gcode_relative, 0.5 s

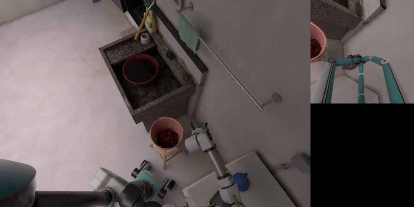R 624 -180 1018, 70 4 -72, 41 -84 35, 3, tips 0 -11 195, 7 -1 198, -5 -2 199. Base. Camera 168 -222 2230, 30 31 -90, 57 -82 -9

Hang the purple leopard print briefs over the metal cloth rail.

G91 G1 X0.1 Y-2.0 Z-0.4 A0.1 B0.1 C0.0 S64.8
M100 (base) 1.4 -1.1 0.1
